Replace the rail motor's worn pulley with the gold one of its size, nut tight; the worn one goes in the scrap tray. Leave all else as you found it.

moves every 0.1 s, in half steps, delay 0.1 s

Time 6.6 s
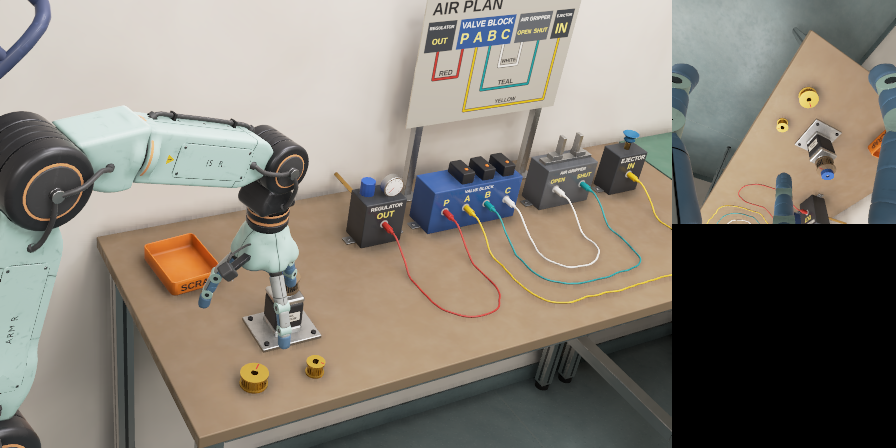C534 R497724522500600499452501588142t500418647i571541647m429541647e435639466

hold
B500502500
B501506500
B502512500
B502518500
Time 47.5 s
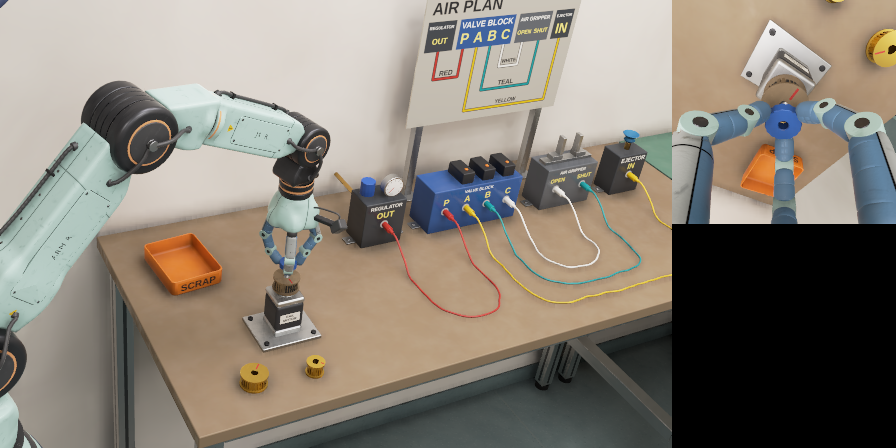C534 R507753591500600500415500448026t500479646i517510646m482511646e448660534

R488474497500514500500
R473476494500528500500
R445484487500542500500
R423494481499552502500
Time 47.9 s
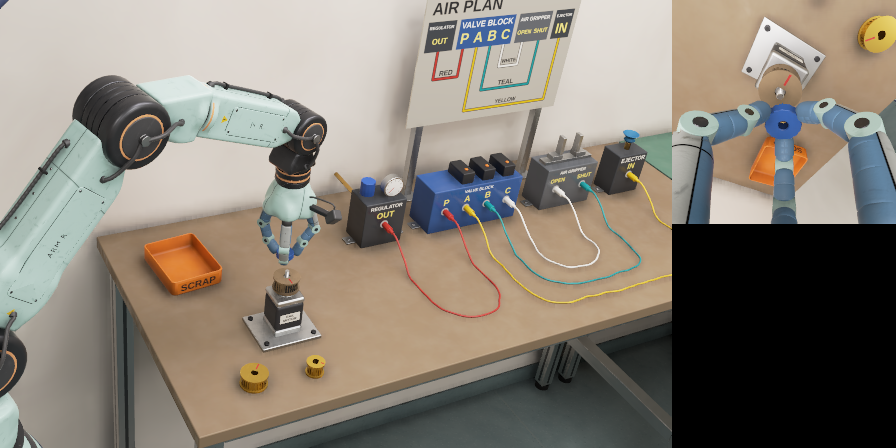C534 R503747590500600500408500461026t500479646i517510646m482511646e443655530

R407500477499560502500
R403506476499564502500
R406522478499572502500i488494494m512491494
R419544481499580502500
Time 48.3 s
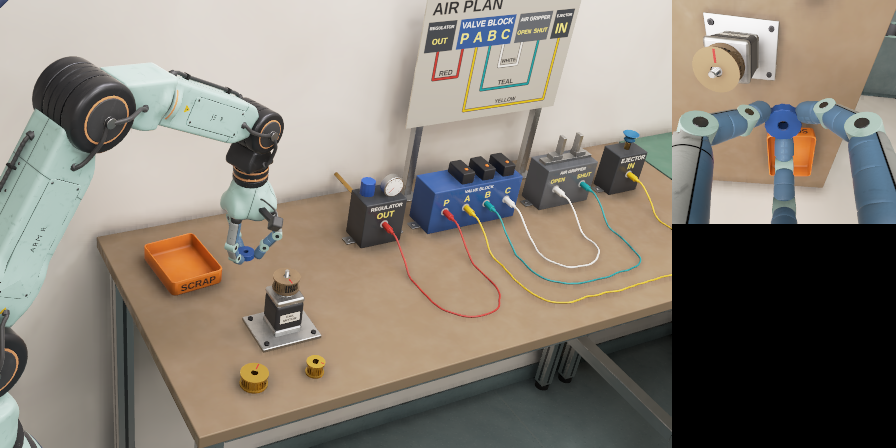C534 R485747586500600500400500500026t500479646i517510646m482511646e434648525

R441570487501582503500
R467588493501576503500
R486600496499570502500
R496602500500566500500
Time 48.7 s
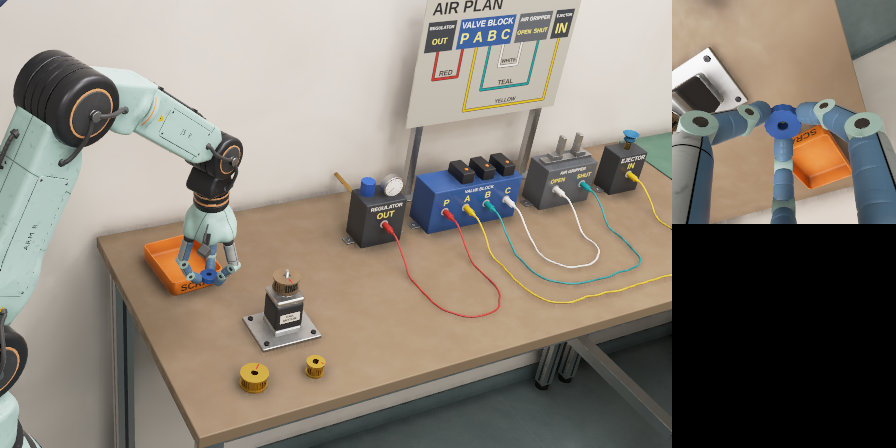C534 R471761582500600500417500556026t500479646i517510646m481510646e431647525

R500594500500558500500
R500578500502548501500
R500560500502536501500
R500542500500524500500i490493495m514492493
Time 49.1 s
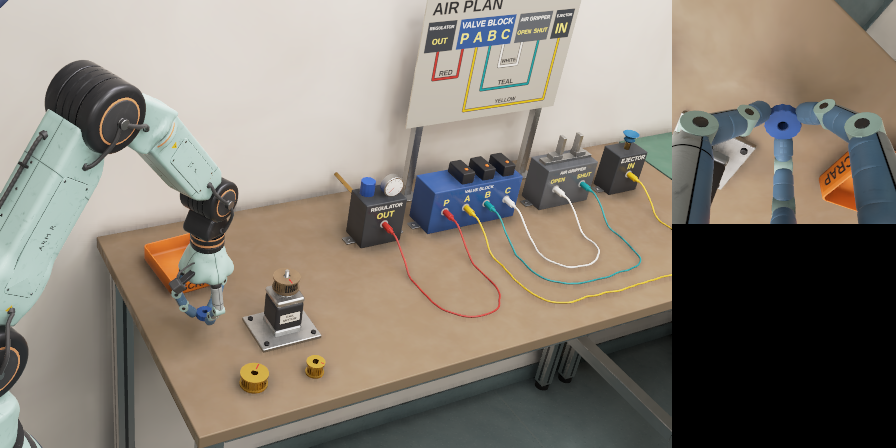C534 R471781582500600500449500586026t500479646i517510646m481510646e438654534

R500528500500512500500
R500520500
hold
R500502500
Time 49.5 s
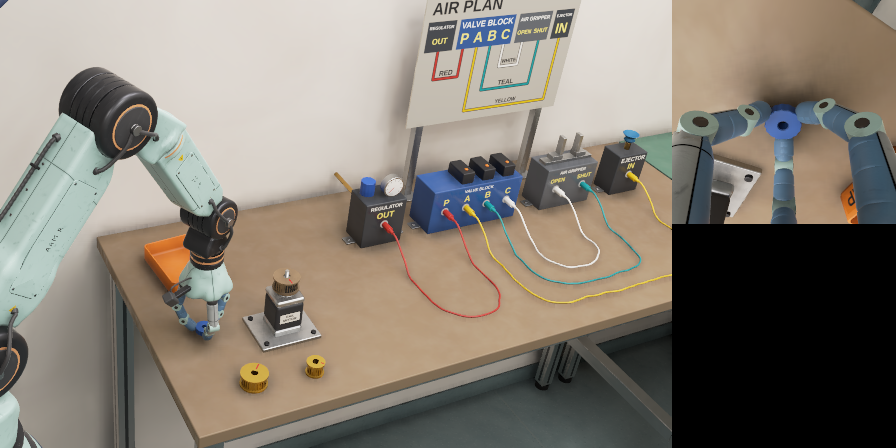C534 R471789582499600500459500591026t500479646i517510646m481511646e441658537

R500502500
hold
Rt500508497i491495496m510493495
Rt500503499i497498499m504498499
Rt500499500i501500500m499501500
Rt500497500i503501500m497501500
Rt500495500i504502500m496502500
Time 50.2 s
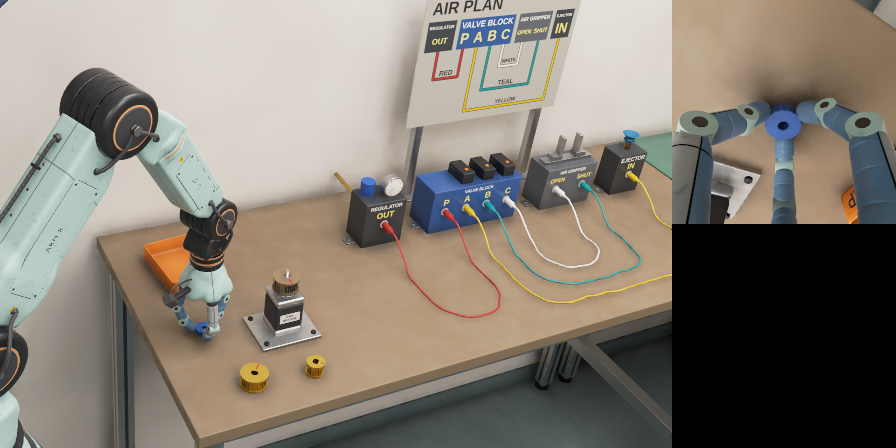C534 R471789582500600500459500591028t500478646i518510646m481512646e441658537

Rt500493500i507504500m494503500
Rt500495500
hold
hold
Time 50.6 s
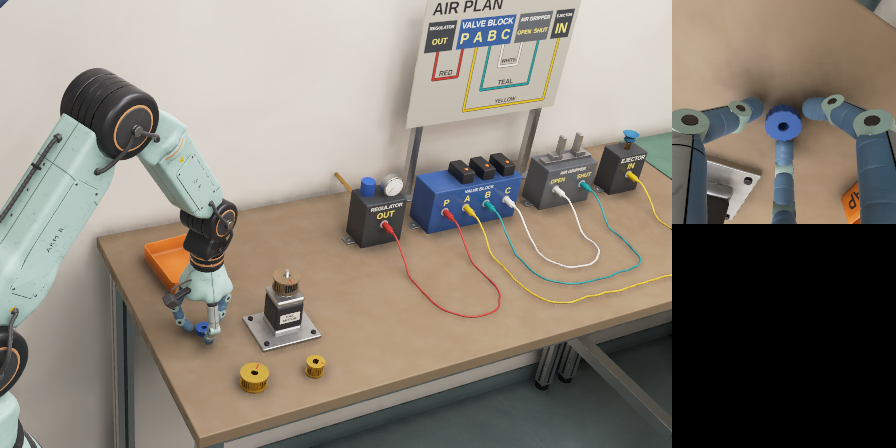C534 R471789582499600500459500591041t500471646i524514646m475514646e441658538

hold
R500480500500502500500t500493500i506504500m494503500
R500458500500508500500t500489500i509505500m491505500
R500434500500520500500
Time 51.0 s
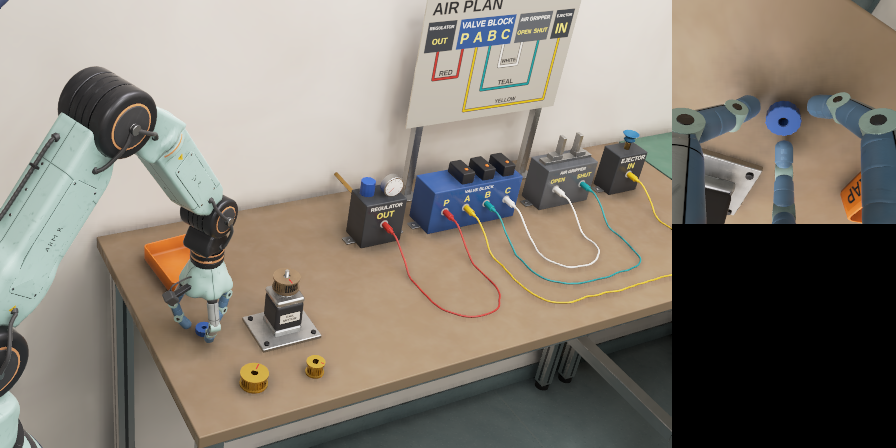C534 R471786582500600500460500592051t500467646i529516646m471516646e440657537

R500418500500532500500
R500408500500538500500
R504402500500542500500
R519406504499548502500
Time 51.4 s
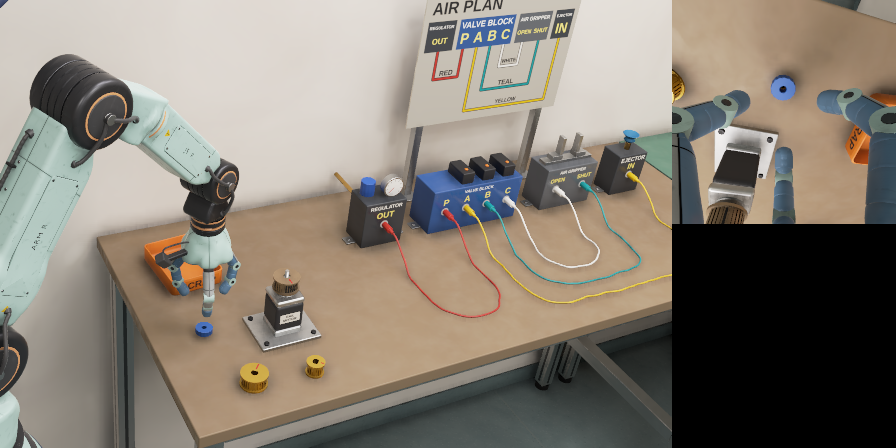C534 R471768582500600500484500599064t500460646i535520646m465520646e434650528

R536412509499554502500
R561434514499554502500
R581458519500552500500
R595480523500550500500
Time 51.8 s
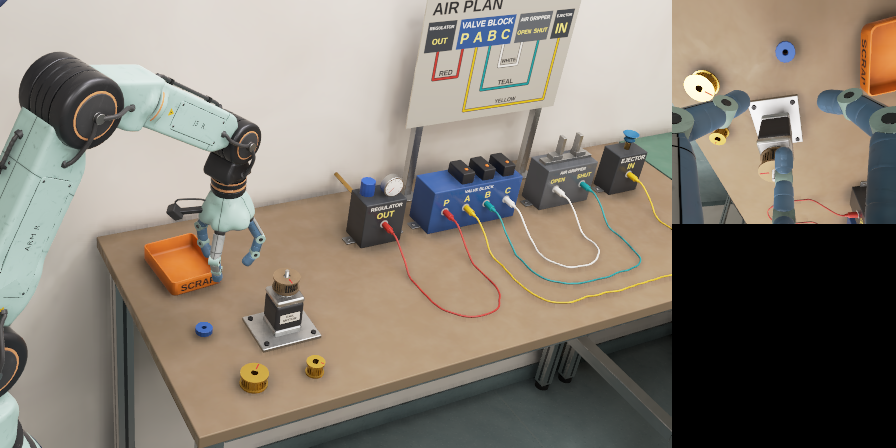C534 R481750585500600500524500597065t500460646i535520646m465520646e432647524

R597498524500546500500
R594510522500544500500
R583520520500544500500
R555540513501540498500
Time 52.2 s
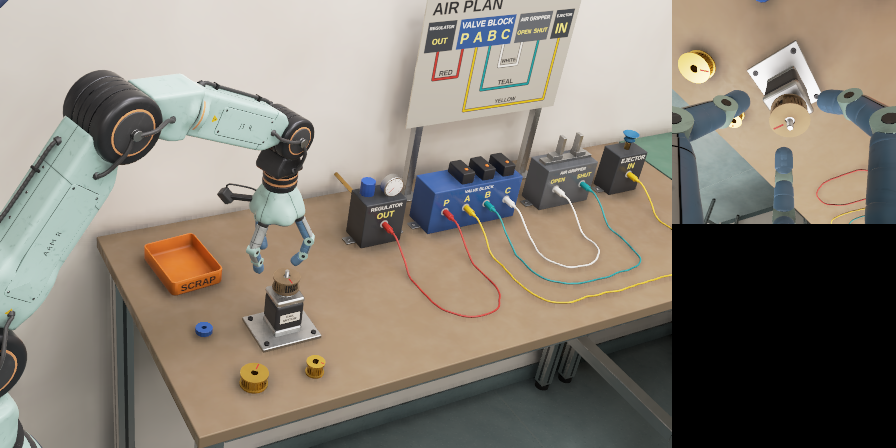C534 R502750589499600500556501583065t500460646i535520646m465520646e443656531

R522556506501532498500
R503550502501518498500
R500536500
R500518500
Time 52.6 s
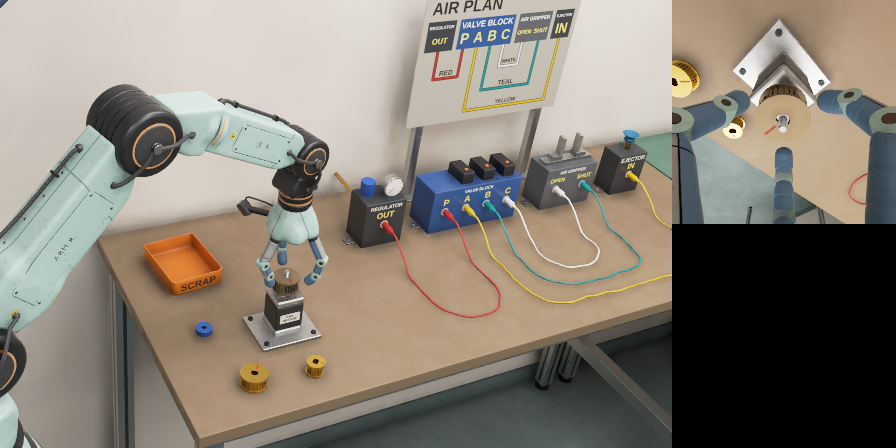C534 R507761591500600500571500570065t500460646i535520646m465520646e450663536

R500506500500500500500
hold
hold
Rt500511500i490495500m510494500
hold
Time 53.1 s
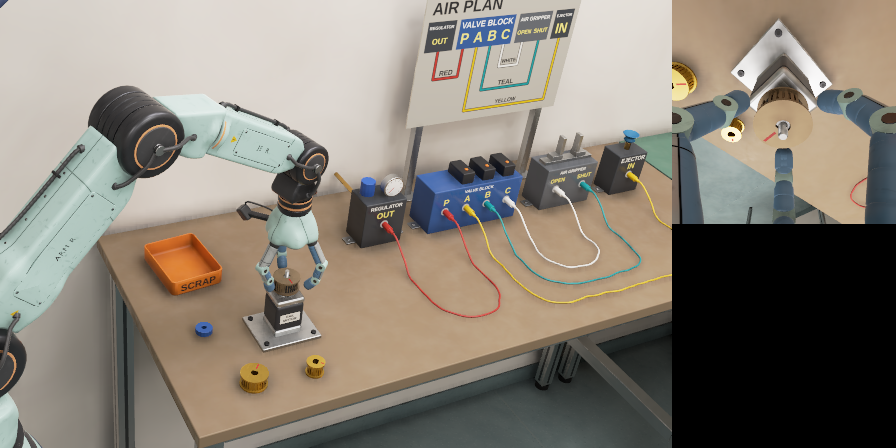C534 R507762591500600500571500570064t500460646i535519646m465520646e450663536

Rt500504500i497499500m503498500
Rt500508497i489494496m511494496
Rt500520492i475486488m525485487
Rt500532484i463478475m538478474
Rt500533484i462478474m539478473
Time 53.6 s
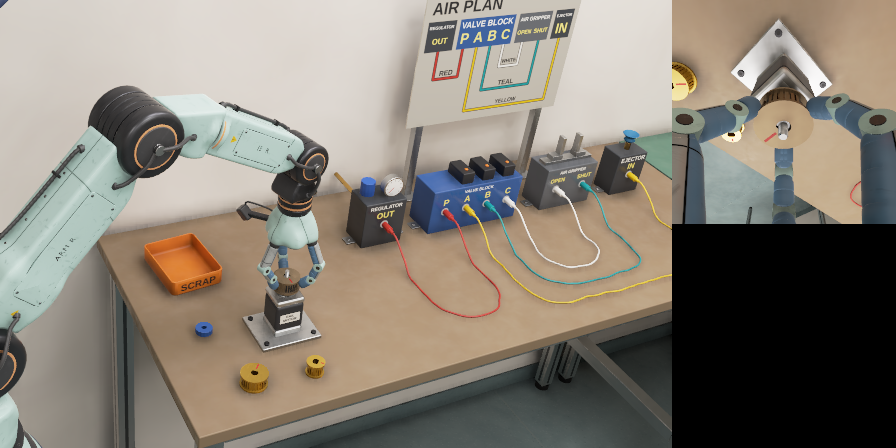C534 R507762591500600500571500570043t500470645i525515645m474514645e450663536

Rt500532484i463479475m538479474
Rt500530485i464480477m536479476
Rt500528486i466480478m535480477
Rt500528487i467480479m534480479
R500490500t500527487i468481480m533481479
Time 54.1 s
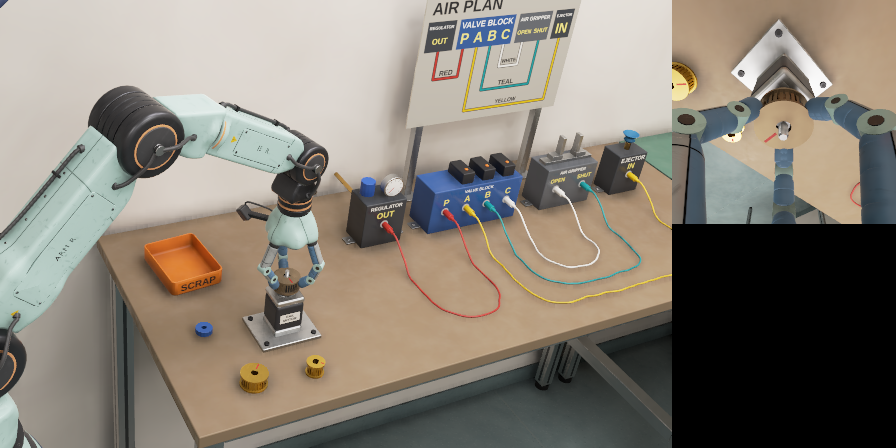C534 R507762591500600500571500570042t500471645i525514645m475514645e450663536

R500472500m533481480
R500458500t500526488i468482481m532481480
R500452500
R500450500
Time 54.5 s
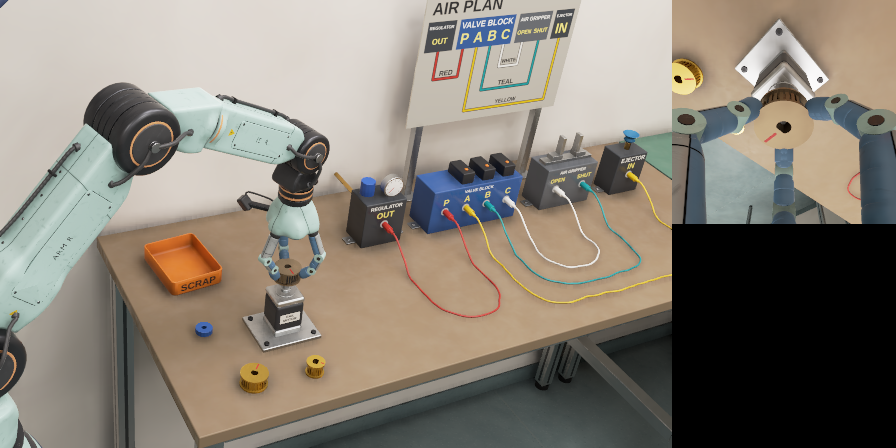C534 R507754591500600500571500570042t500471645i525515645m475514645e448661534

R500450500
R489454507500502500500
R471462522500504500500
R452474539500504500500
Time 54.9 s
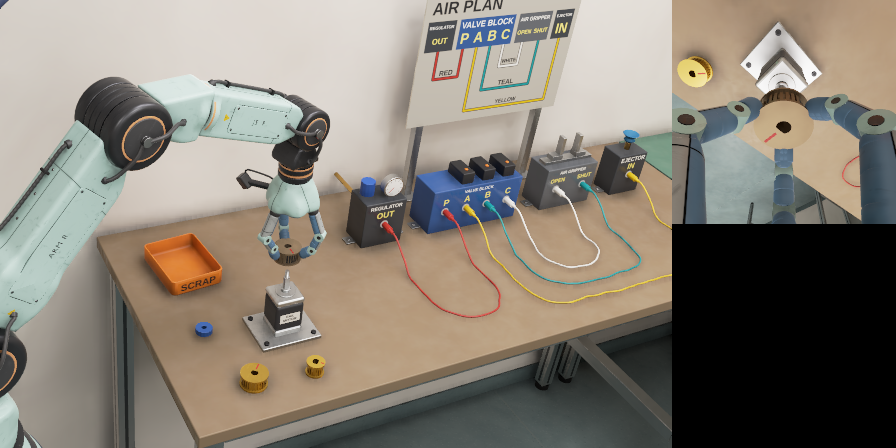C534 R505745592500600500572500569042t500471645i525515645m475514645e447658533

R432488553500506500500
R424498560500506500500
R423500562500506500500
R422500564499506502500
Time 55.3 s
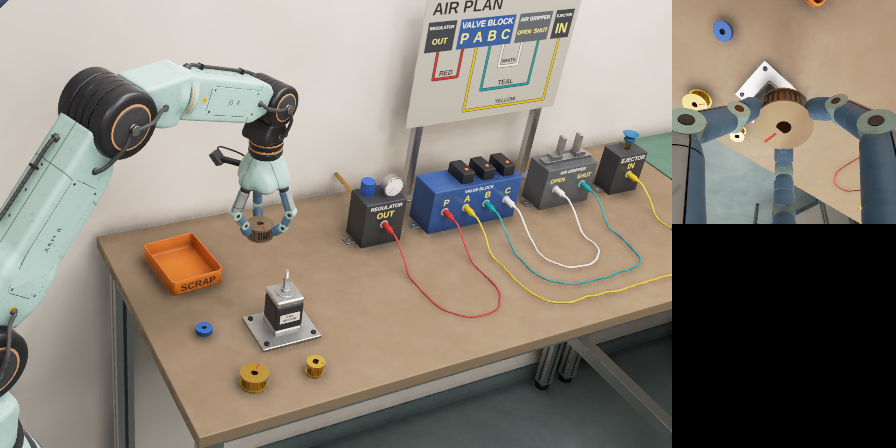C534 R491742604501600500575500566042t500471645i525515645m475514645e441657536

R423500562501506503500
R422504564502506501500
R422506564502506501500
R428520558500506500500
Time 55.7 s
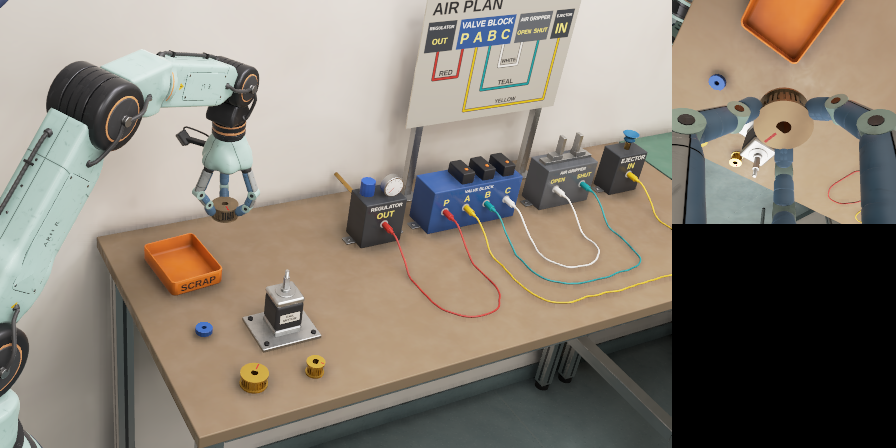C534 R473743618500600500578500562042t500471645i525515645m475514645e435658542

R433540552500508500500
R446558545502508501500i469481481m532482481
R460578533502508501500
R477588519502508501500
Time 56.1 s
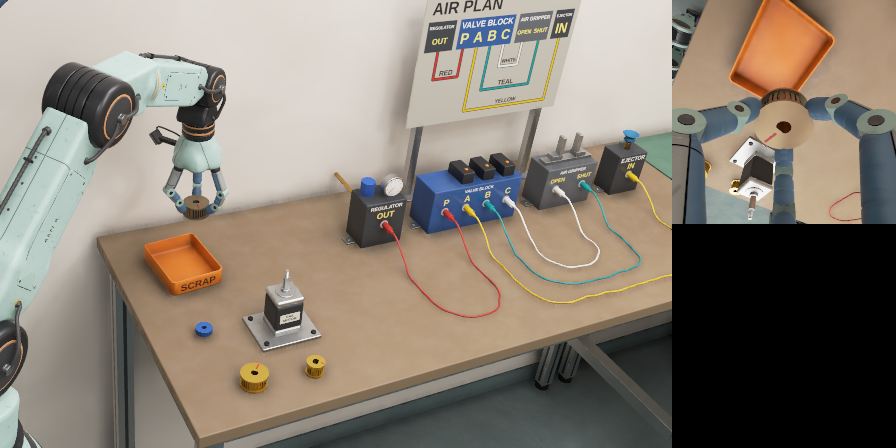C534 R460753629500600500582500558042t500471645i525514645m475514645e431662551

R491586508502506501500
R496570502500504500500
R500550500500502500500
R500528500
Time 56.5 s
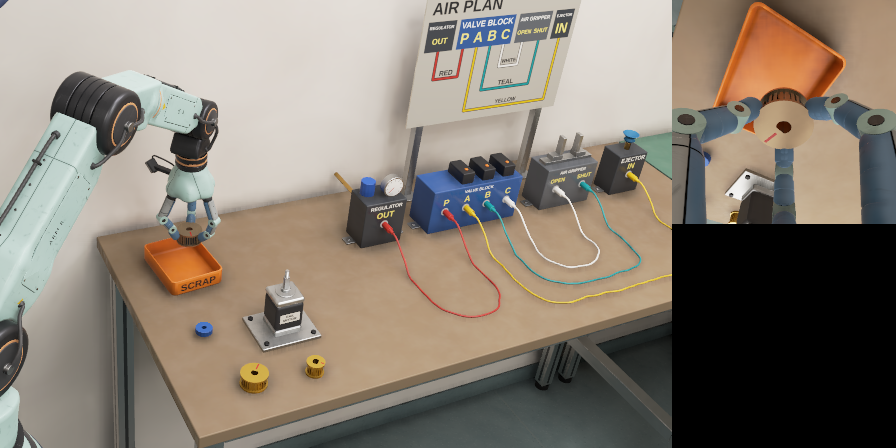C534 R458771631500600499584500554042t500471645i525514645m475514645e432669557

R501510498
hold
hold
hold
R498518496500494500500
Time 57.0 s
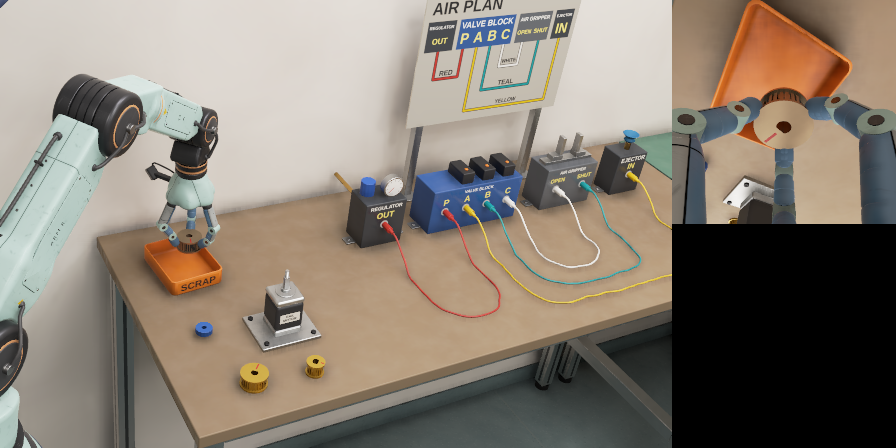C534 R458773630500600500584500554042t500471645i525514645m475514645e433670558

R497538494500486500500
R498548496m531481481
R500546500
R500534500
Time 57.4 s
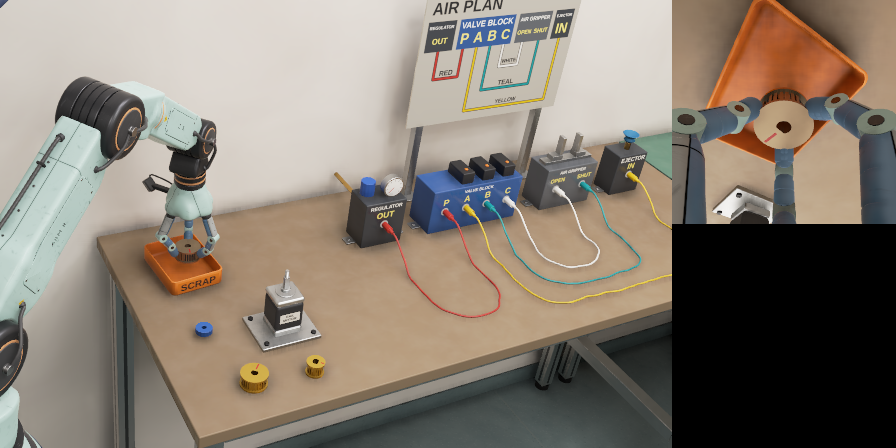C534 R457780630500600500580500559042t500471645i525514645m475514645e433672559

R500522500
R500510500
hold
hold
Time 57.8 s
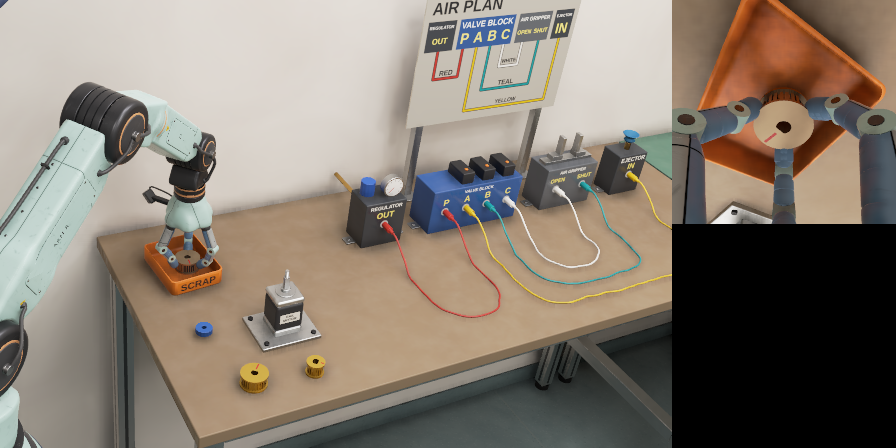C534 R457786630500600500580500559042t500471645i525514645m475514645e434675561

R500500500t500514495i483490493m517490493
Rt500501500i499500500m501500500
Rt500498500i502501500m498501500
Rt500496500i503502500m497502500
Rt500494500i505503500m495503500
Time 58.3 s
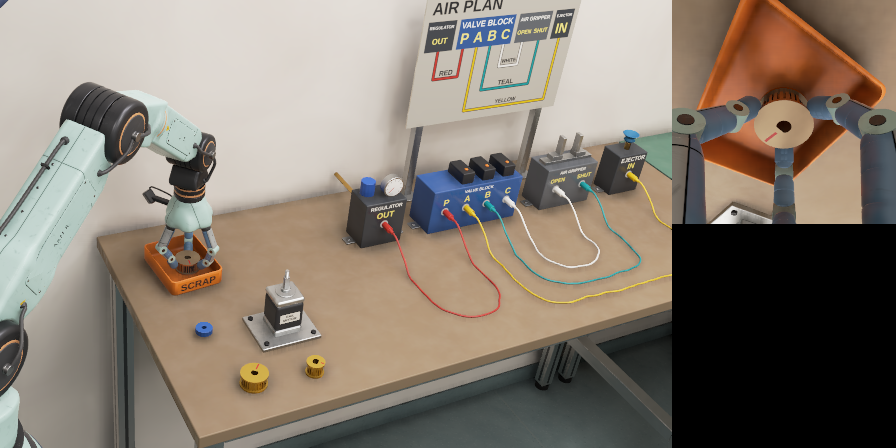C534 R457786630500600500580500559047t500469646i527516646m473516646e434675561

Rt500493500i506503500m494503500
Rt500496501i504502501
hold
Ri501501501m499501501
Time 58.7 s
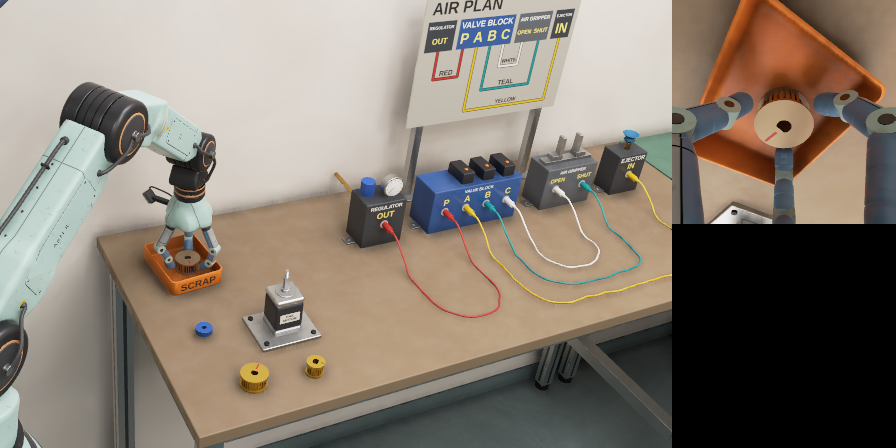C534 R457786630500600500580500559059t500462646i532519646m468519646e434675561

hold
hold
R500480500500498500500
R500456500500496500500
R500434500500482500500
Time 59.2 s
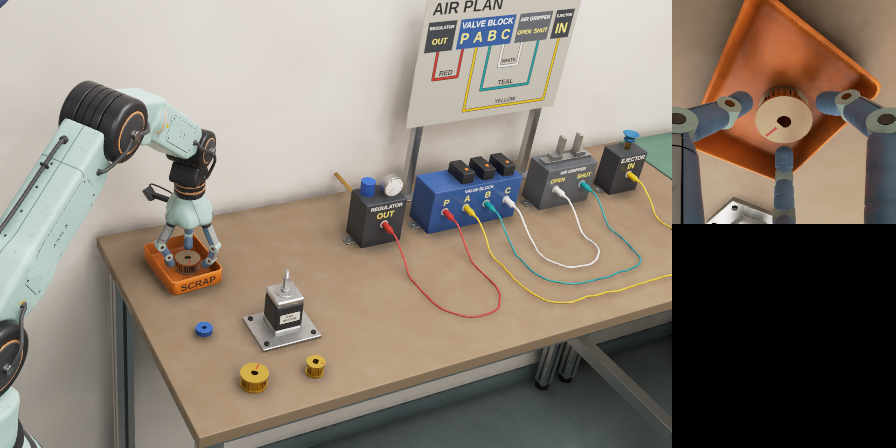C534 R457783630500600500580500560061t500462647i533519647m466520647e434674561

R499420497500464500500
R498406499500454500500
R502400497500448500500t500497500i502501500m498501500
R510402483500440500500
